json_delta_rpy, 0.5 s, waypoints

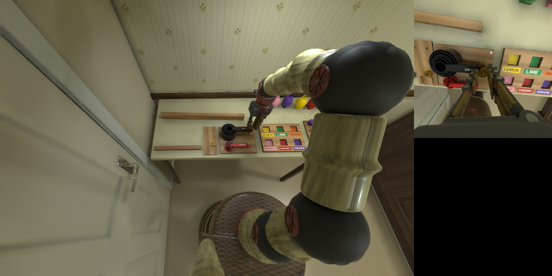R 529 3 108, 0 0 -100, 25 -97 0, 23. Camera 42 198 866, 46 4 -89, 10 -100 0

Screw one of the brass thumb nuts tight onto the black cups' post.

{"arm": {"position": {"x": -0.9, "y": -0.1, "z": 0.4}, "rotation": {"roll": -0.1, "pitch": 0.0, "yaw": -0.4}, "grip": 0.26}}
